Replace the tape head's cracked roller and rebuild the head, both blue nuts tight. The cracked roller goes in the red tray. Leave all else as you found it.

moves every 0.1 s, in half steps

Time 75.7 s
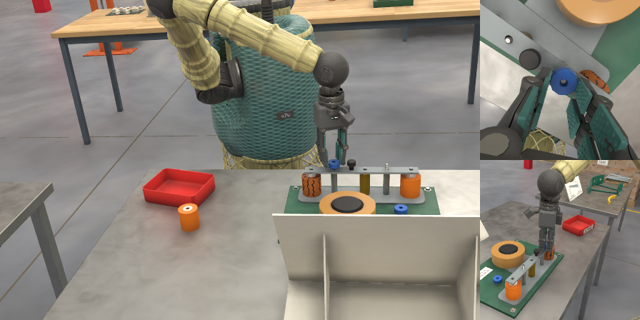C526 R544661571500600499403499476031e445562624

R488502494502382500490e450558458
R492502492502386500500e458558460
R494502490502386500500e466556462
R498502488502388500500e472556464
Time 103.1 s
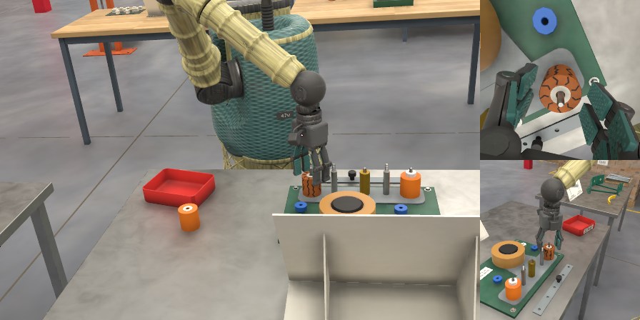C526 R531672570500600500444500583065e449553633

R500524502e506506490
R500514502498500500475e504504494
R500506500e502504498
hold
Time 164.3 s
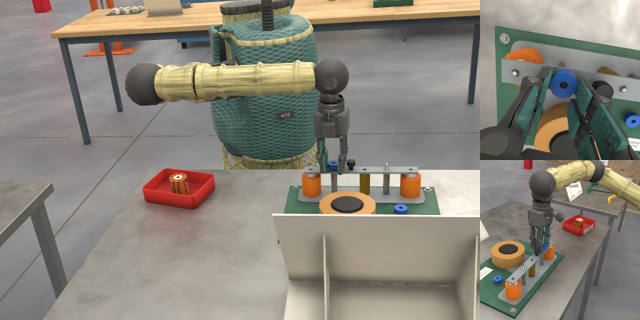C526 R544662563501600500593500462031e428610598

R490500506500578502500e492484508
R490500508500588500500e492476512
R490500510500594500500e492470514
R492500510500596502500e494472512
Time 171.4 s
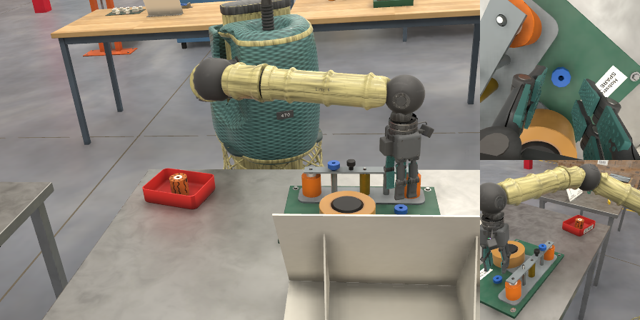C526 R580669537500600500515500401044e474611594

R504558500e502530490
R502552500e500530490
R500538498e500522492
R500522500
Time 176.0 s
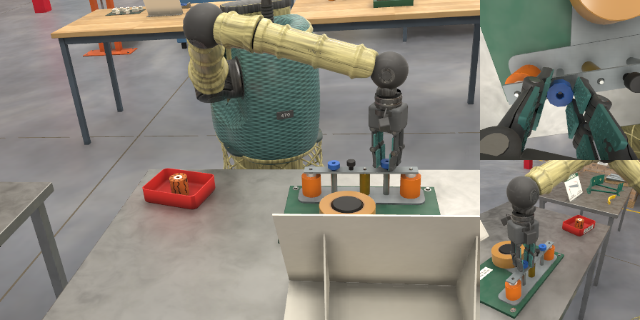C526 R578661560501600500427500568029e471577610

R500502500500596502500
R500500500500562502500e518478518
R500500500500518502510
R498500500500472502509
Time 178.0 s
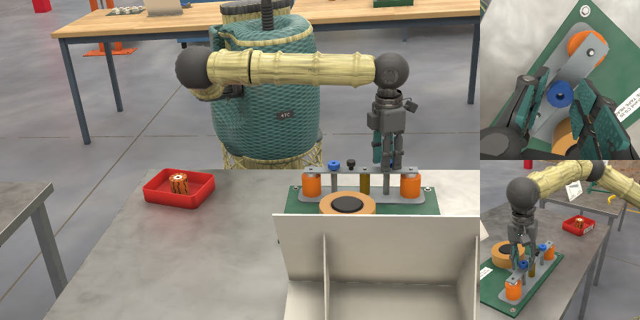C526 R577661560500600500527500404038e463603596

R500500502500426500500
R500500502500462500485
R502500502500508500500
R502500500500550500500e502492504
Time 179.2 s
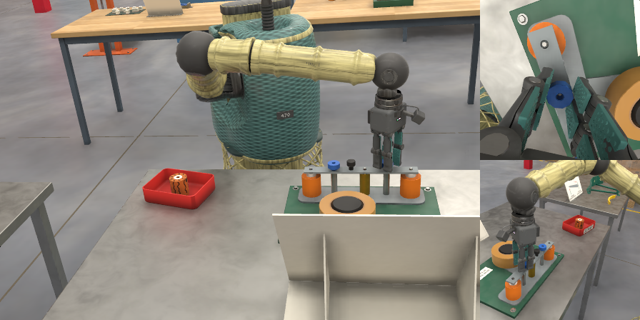C526 R578661560501600500422501437028e465593601

R500498502500610502500e512466520
R500498502498608502500
R500498502498610502500e516458526
R500498502500610502500
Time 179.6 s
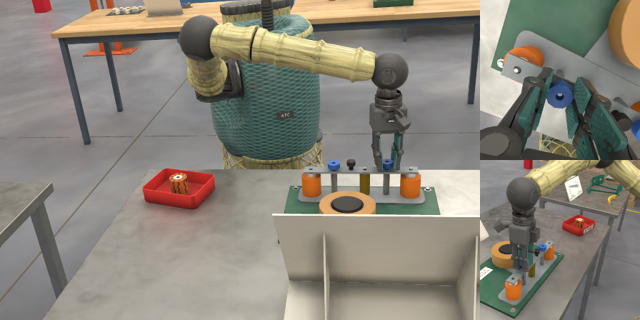C526 R577662560500600500401500514028e467585605

R500498502500610502500e520460528
R500498502498610502500
R500498502500612502500e526458532
R500498502500598502500
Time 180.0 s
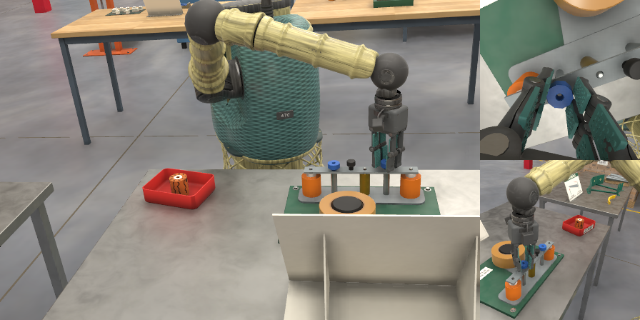C526 R577662560500600500443500582028e472576611

R500498502500562502500e516478518
R500498500500530502500
hold
R500498500500502500500
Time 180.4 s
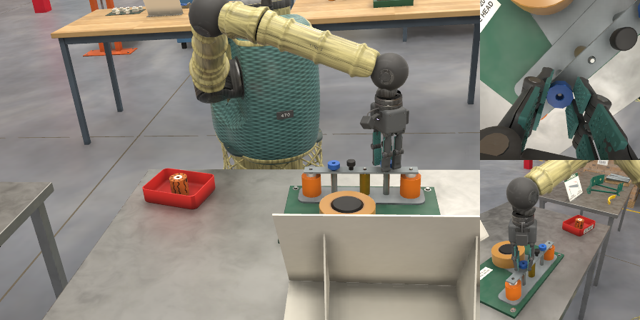C526 R577662560500600500470500595028e475573614

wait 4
R500496500
hold
hold
R500496500500470500510
R500496500500438500500e484522482
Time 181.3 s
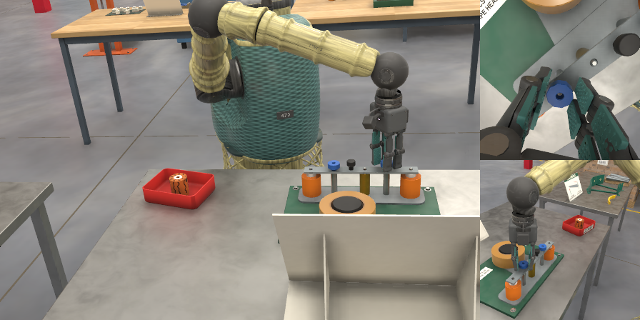C526 R577661560500600500456500590038e474573614

R500498502500414500500e478536472
R500502500502396500500
R500502500502388500500e478544468
R502500502500390500500e480542470
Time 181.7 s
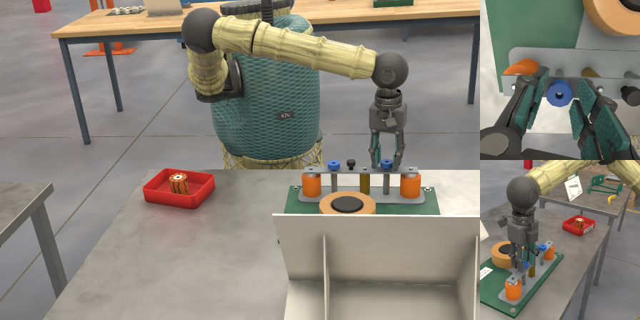C526 R577661560500600500406500534038e469581607

R500502502500392500500
R500502500500392500500e486540476
R502500500500390500500e486542476
R500500500502392500500e490540478
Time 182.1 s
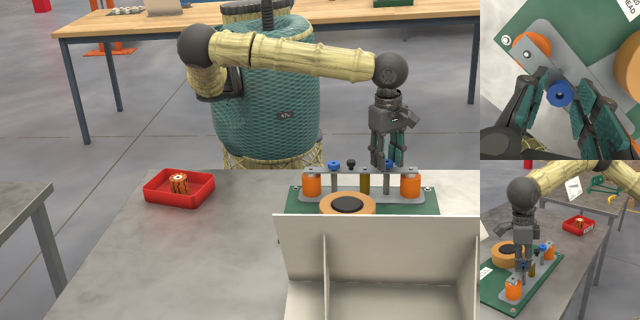C526 R577661560500600500411500455038e465590602

R500500502502390502500e492538480
R502500502500390500500
R502500500500392500500e492534484
R500500500500394500500
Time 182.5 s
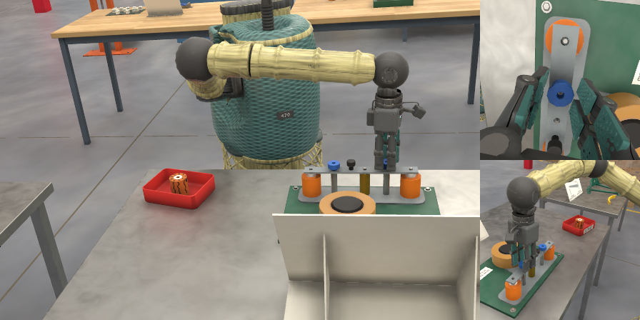C526 R577661560500600500471500404038e464597598

R500502500502394500500e494534484
R500500502502396500500e494532486
R502500502500396500500e496532488
R502500502500414500500
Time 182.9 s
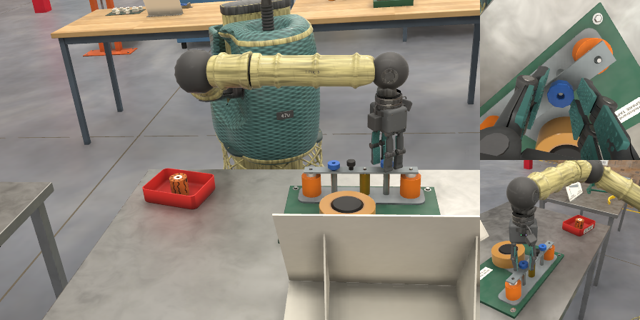C526 R577661561500600500545500411038e462604595

R502500500500446500500
R500500500500490500485
R500500500500534500500e500494502
R500498500500568500500e502486504
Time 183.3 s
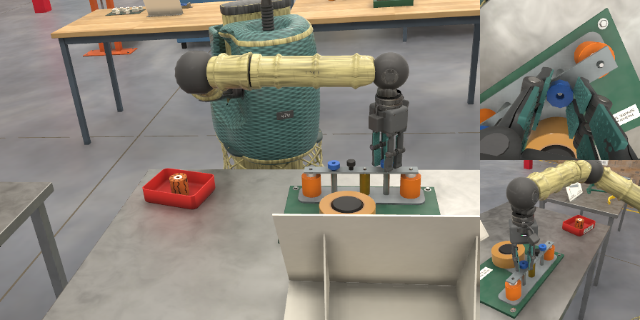C526 R577661560500600500542500409029e462605595

R500498502500592500500e504478508
R500498502498602500500
R500498502498604502500e506468514
R500498502498604502490
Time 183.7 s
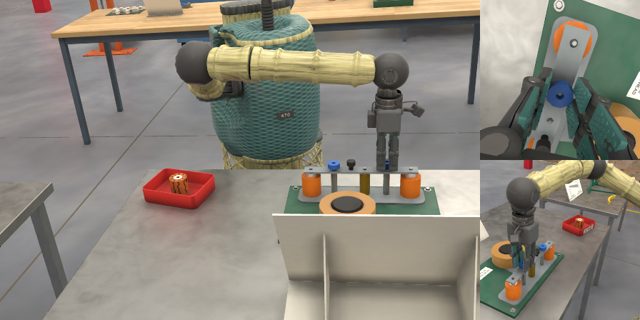C526 R577661560500600500469500405029e463599597

R500498502498606500500e506466516
R500498502498608500500
R500498500498608502500e510466518
R500498500498610502500
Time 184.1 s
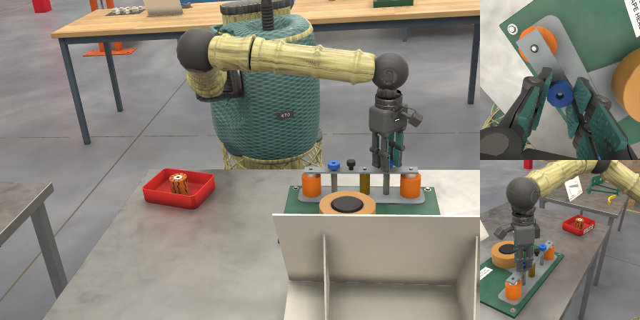C526 R577661560500600501410501456029e465592601

R500498500498610502500e514462522
R500498502498610502500
R498498500498608502500e518458526
R498498500498610502500e518460526
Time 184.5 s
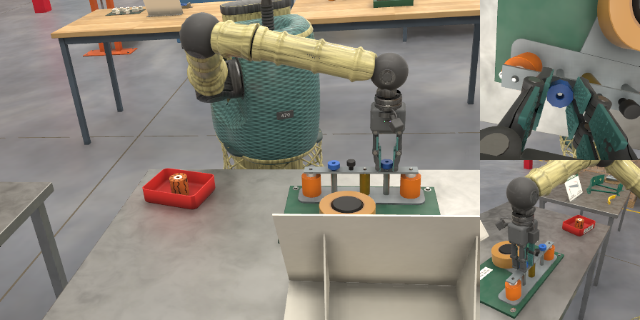C526 R577662560501600500406501535029e468584606

R498498500498610502500
R500498500500612502500e526456532
R500498500500608502500e526460530
R498498500498576502500
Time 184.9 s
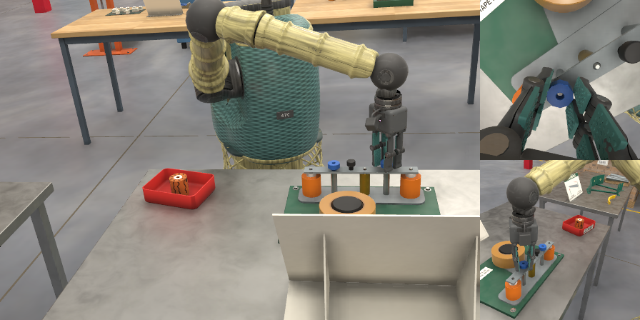C526 R578662560501600500459500591029e472575612

R498498500500536502510
R498498500500488502509e498506496
R500498500500448502500
R500500500500414502500e482534474
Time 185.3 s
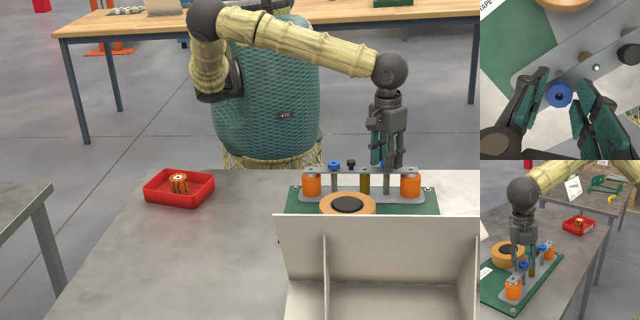C526 R577661560500600500444500583038e473575612

R502500500500394500500
R500502500502390500500e476544470
R500500502502390500500
R502500500500390500500e482542474
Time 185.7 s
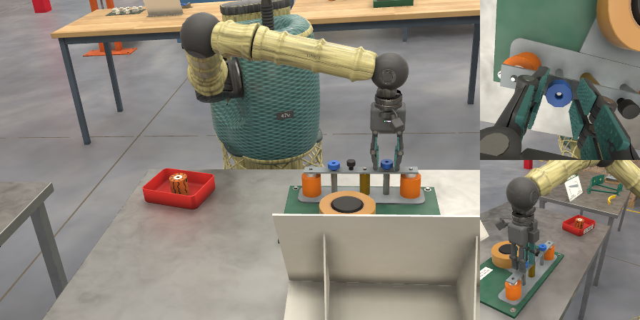C526 R577661560500600500401500515038e468584606

R502500502500390500500
R500500502500390500500e486540476
R500500500500392500500
R500502500502392500500e490538480
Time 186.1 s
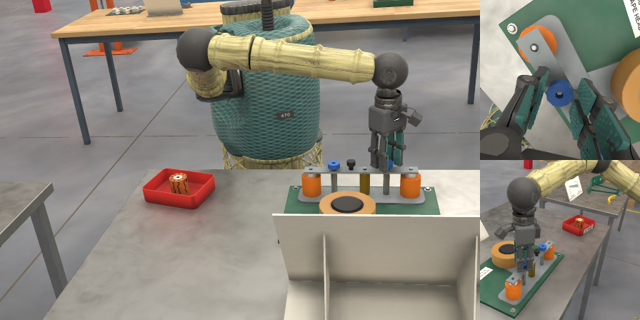C526 R577661560500600500422500438038e465592601

R502500502502390500500e492540480
R502500500500392500500e492538482
R500500500500394500500
R500500500500394500500e496530486
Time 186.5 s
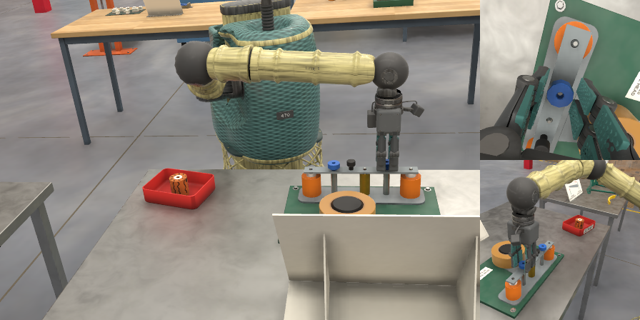C526 R577661560500600500490500401038e463600597

R500500502500396500500e496536484
R500500500500396500500
R500502500502414500500e500522492
R502500502500446500500
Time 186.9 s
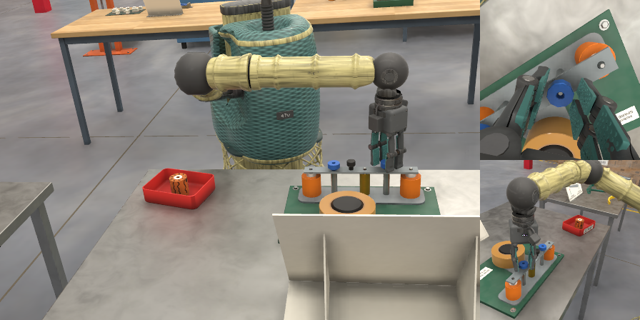C526 R577661560500600500555500416038e462606595

R502500502500490500485
R500498500500534502500e502490504
R500500500500568500500e504486504
R500500502500592500500e502478508
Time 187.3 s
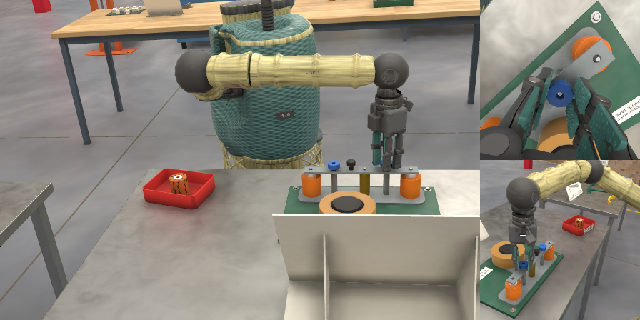C526 R577661560500600500527500404029e462604595

R500500502498602500500e504472512
R500500502498606502500
R500500502500604500490e506468514
R500500502498608500500e506470514
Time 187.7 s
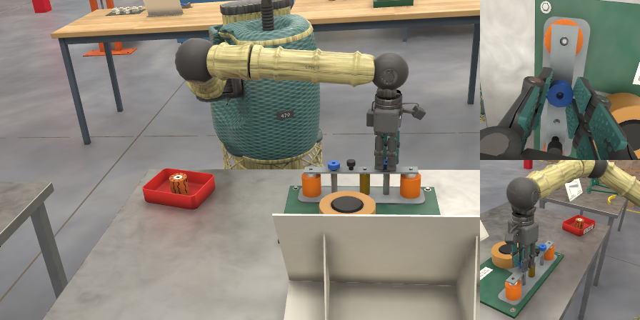C526 R577661560500600500451500413028e463598598

R500500502498608502500
R500500500500608502500e510464518
R500500500500610502500e510464518
R500500500498610502500e514462520
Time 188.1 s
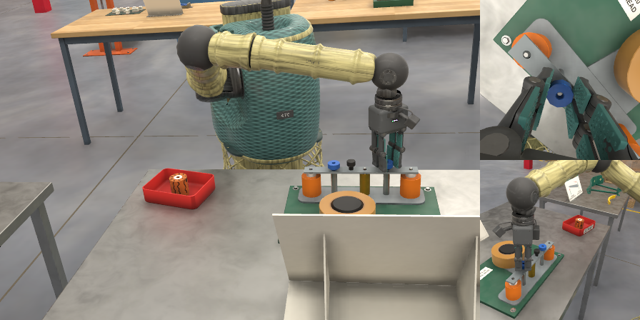C526 R577662560501600500403501475028e465591602

R500500500498610502500
R500500500500610502500e518460526
R500500500500610502500e518462526
R498500500498610502500e520460528
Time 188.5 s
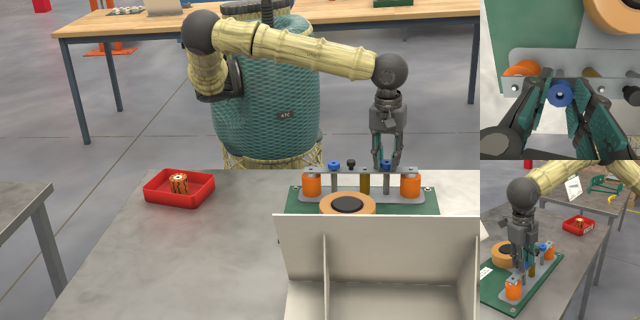C526 R578662560501600500416500554028e469582607

R498500500498612502500
R498498500500608502500e526460530
R498498500500576502500
R498498500500540502500
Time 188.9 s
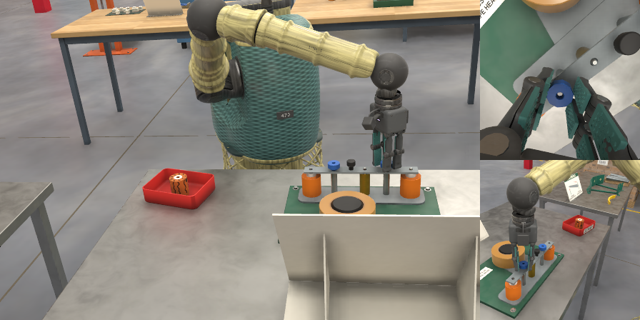C526 R578662560501600500466500594028e473575612

R498498500500518502500
hold
hold
R498498500500470502510e492514488
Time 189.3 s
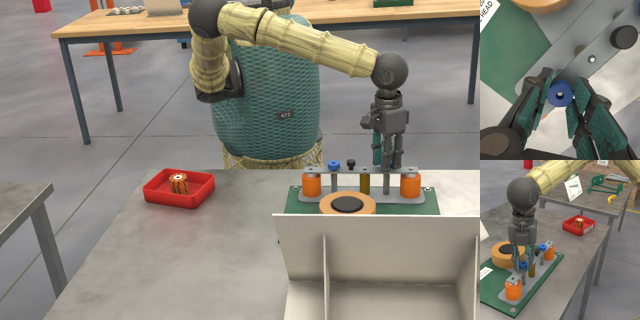C526 R578662560500600500469500595028e474573613

R498498500500436502500
R498498500500410500500e480534474
R502500502502394500500e478544470
R502502500502390502500e480544470
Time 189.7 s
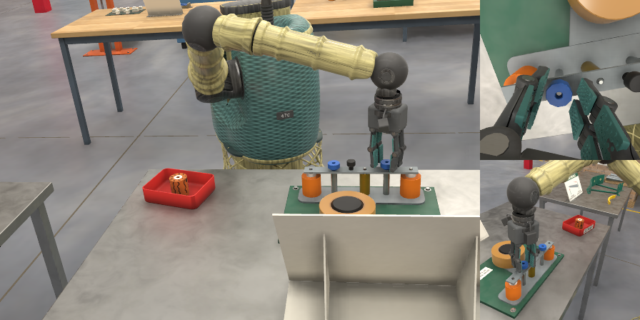C526 R577662561500600500415500553038e470580608

R500502500500388502500
R500500502500390500500e482540474
R502500502502390500500
R500502500502392500500e486540478
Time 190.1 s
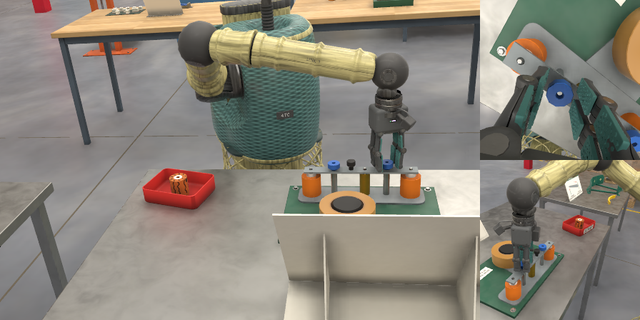C526 R577662560500600500403500474038e466589603

R500500500502392500500e486540478
R500500500500392500500e490538480
R502500500500392500500e492534484
R502500502500392500500e494534484
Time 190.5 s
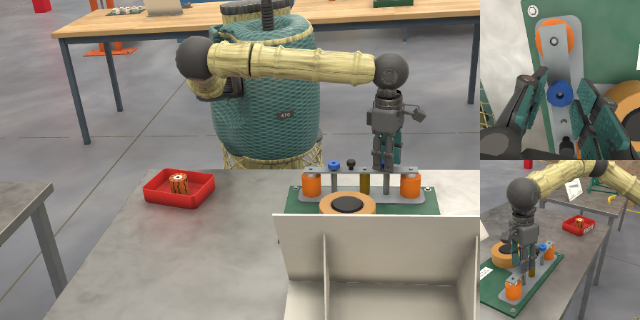C526 R577662560500600500452500412038e464597599

R500500502502392500500
R500500500502394500500e496532486
R502500500500396500500
R502500500500396500500e496530488
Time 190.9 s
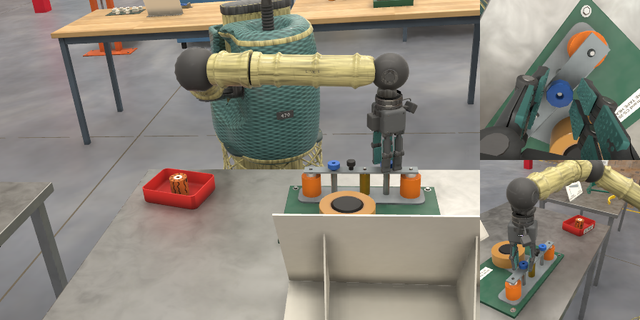C526 R577662560500600500529500404038e463603596

R500500502500414500500
R500502500500446500500
R500500502500490500485e500506498
R500500502500534500500e502496502
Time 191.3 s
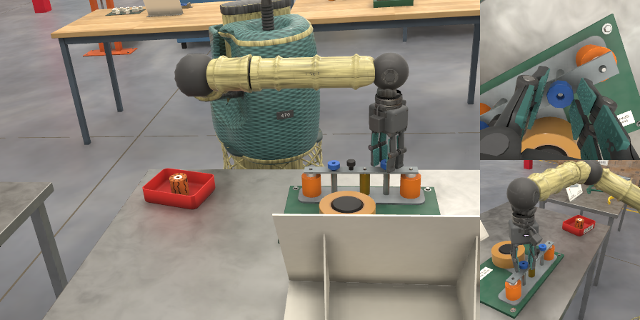C526 R577662561500600500553500415032e462607594

R500500500500570500500
R500500500500590500500e504474510
R500500502500602500500e504476510
R500500502500606502500e506472512
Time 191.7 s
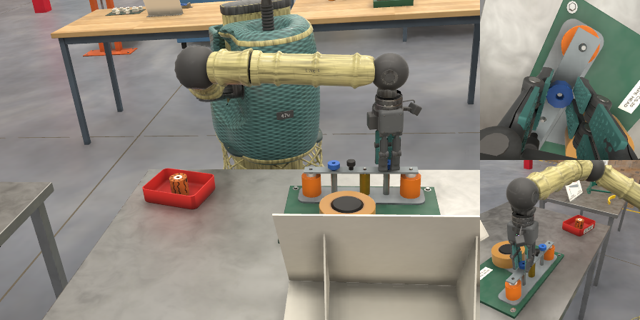C526 R578662560500600500488500401029e463602596

R498500502500604502490e506468514
R498500502498606500500e506466514
R498500502498608502500
R498500502500610502500e510464518
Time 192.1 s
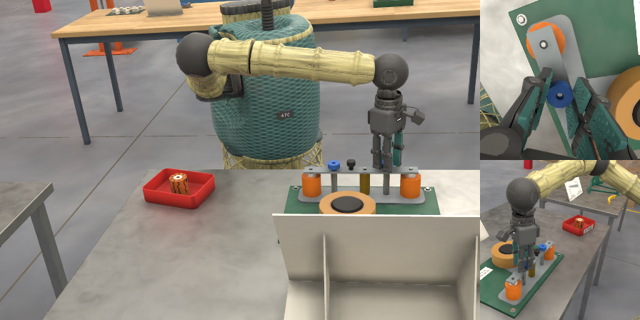C526 R578662560501600500421501438028e464595599

R498500502498612502500e510466518
R498498502498610502500
R498498502498610502500e516458524
R500498502500610502500
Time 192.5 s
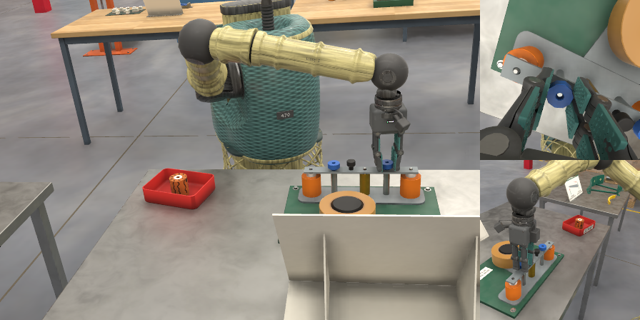C526 R577662560501600500401501516028e466587604

R500498502500610502500e520458526
R500498502498610502500e522460528
R500498502500612502500
R500498502500608502500e526458532
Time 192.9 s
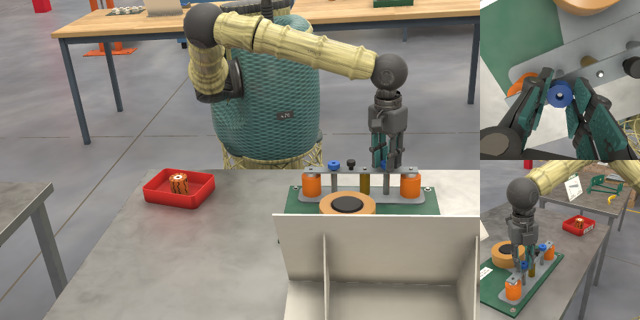C526 R577662560501600500444500583028e471579610

R500498502500578502500
R500498500500536502510
R500498500500486502500
R500498500500446502500e488522484
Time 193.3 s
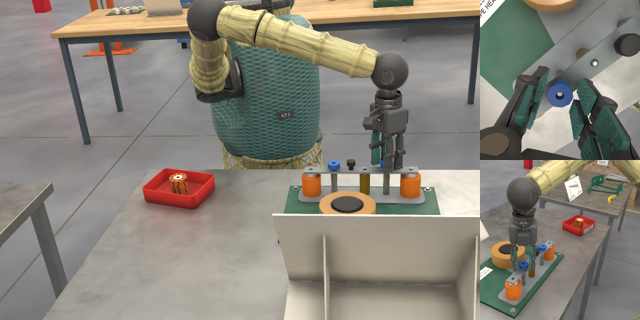C526 R578662560500600500456500590039e473575612

R500500500500414500500
R500502500502396500500e476542468
R500500502502390500500
R500502500500390500500e482542472
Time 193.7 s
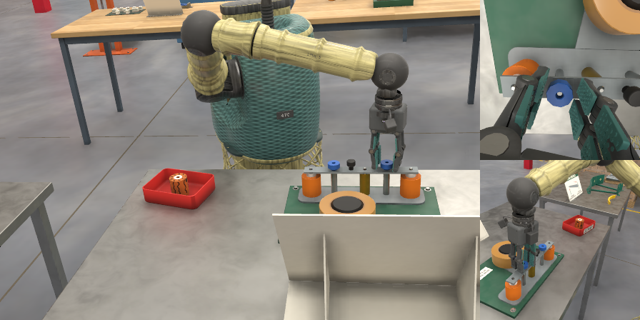C526 R577662560500600500406500535039e468583606

R500500500500390500500e482544474
R500500500502390500500
R500500500502390500500e488538478
R502500502500390500500e490540478
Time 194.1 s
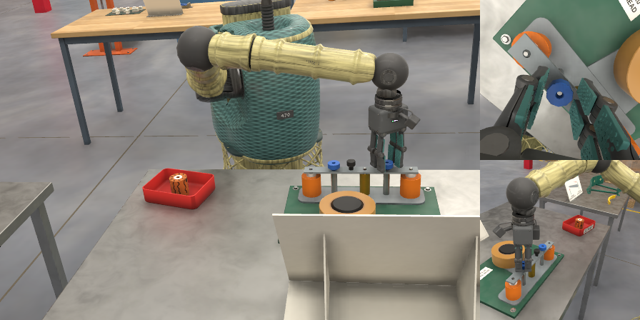C526 R577662560500600500411500455039e465591601

R502502500500392500500e492538480
R500502500500392500500e494536482
R500500502500390500500
R500500502500394500500e494532486
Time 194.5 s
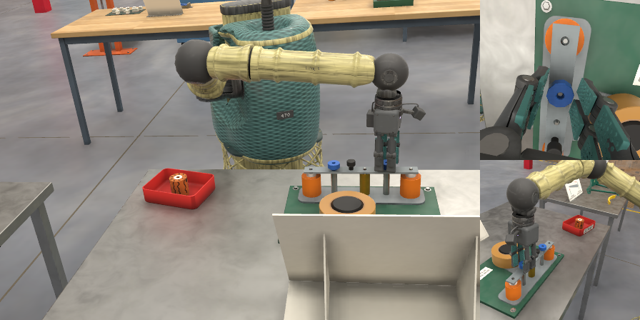C526 R577662560500600500471500404039e463599598

R502498502500396500500
R500502500502396500500e498532486
R500500500502394500500e498530488
R500502500500414500500e500526490
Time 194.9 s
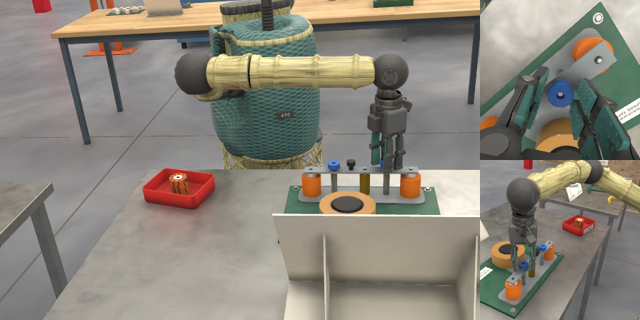C526 R577662560500600500546500411039e462605595

R502500500500446500500
R502500502500490500484
R500498502498534500500e502492502
R500498502498568500500
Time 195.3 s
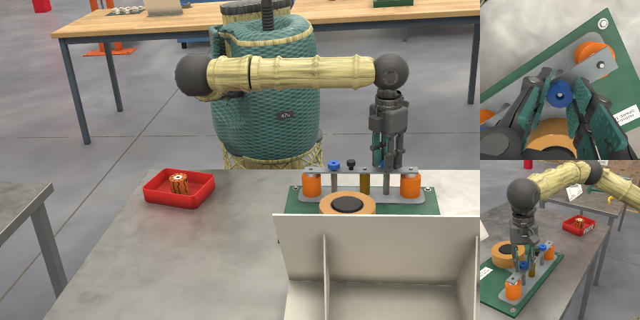C526 R577662560500600500543500410029e462606595

R500500502500590500500e504478508
R500500502500604500500
R500500502500606500500e506470512
R500500502500606502490e506472512
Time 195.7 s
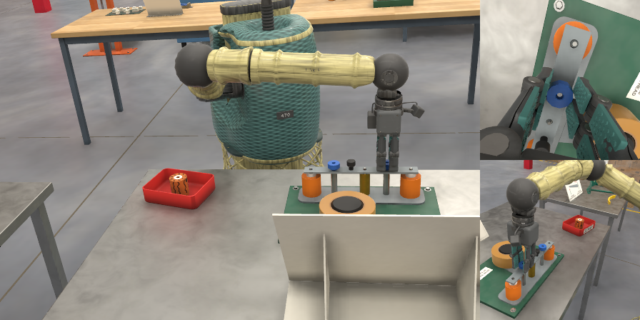C526 R577662560500600500470500405029e463601597

R500500502500608502500
R498498502500610500500e508462518
R498498502498610500500e508468516
R498498502498612502500
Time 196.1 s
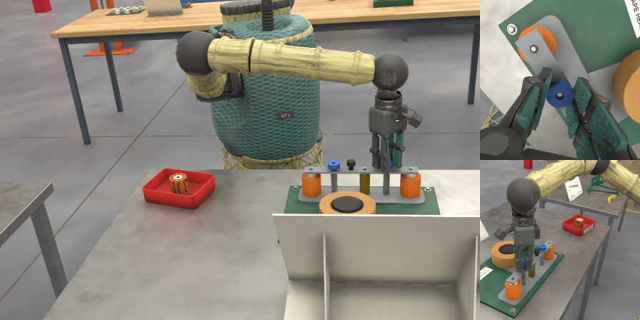C526 R577662560501600500410501456029e464594600

R500498502500610502500e514462520
R500498502500610502500
R500498502500610502500e516460524
R500498502498610502500e518462524
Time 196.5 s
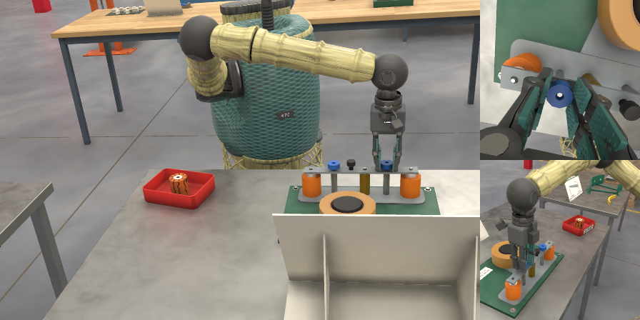C526 R577662560501600500406500535029e467586605

R500498502498610502500
R500498502500612502500e524456530
R500498500500608502500
R500498500500578502500e518472522
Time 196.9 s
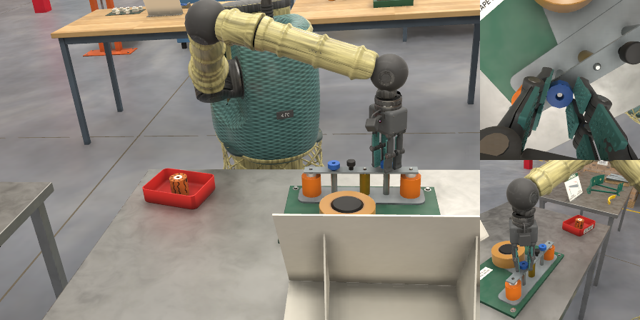C526 R577662560500600500459500591029e472577611

R500498500500542502500
R500498500500516500500
hold
hold
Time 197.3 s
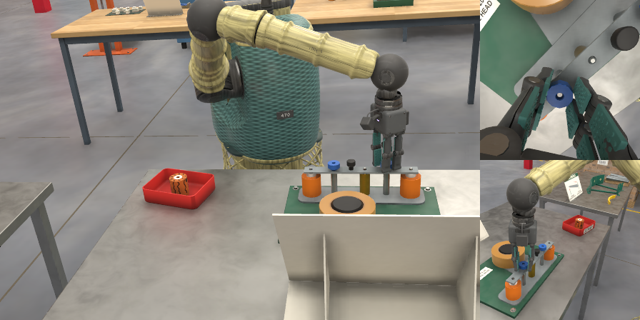C526 R577662560500600500470500595029e473575612

R500498500500472500510
R500498500500440500509e486524482
R500498500500414500500
R500502500500398500500e480540472
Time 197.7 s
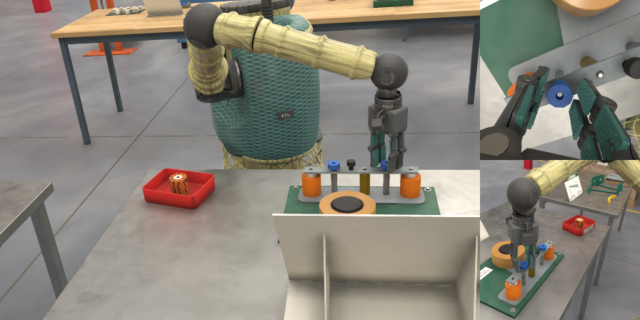C526 R577662560500600500429500570038e470579609

R500500502502392502500e480544470
R500502502502390502500
R500502500500392500500e484540476
R502500502500392500500
